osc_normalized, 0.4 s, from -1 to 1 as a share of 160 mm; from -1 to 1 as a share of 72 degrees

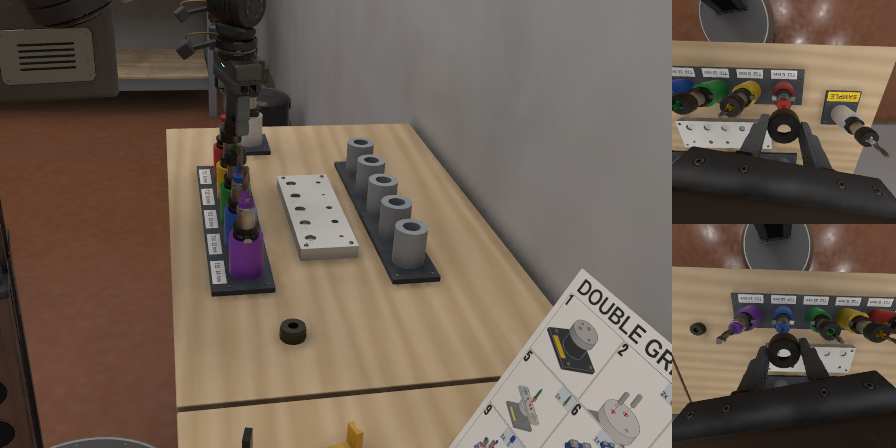R 338 7 251, 0 0 -100, -11 99 0, 41. L 384 303 236, 0 0 -100, 34 94 0, 41. Base. Camera 42 -1226 738, 33 82 -47, 94 -34 6

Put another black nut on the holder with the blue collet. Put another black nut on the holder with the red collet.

[0.000, 0.000, 0.000, 0.000, 0.000, 0.000, 0.97, 0.000, 0.000, 0.000, 0.000, 0.000, 0.000, 0.43, 0.000, 0.000, 0.000]
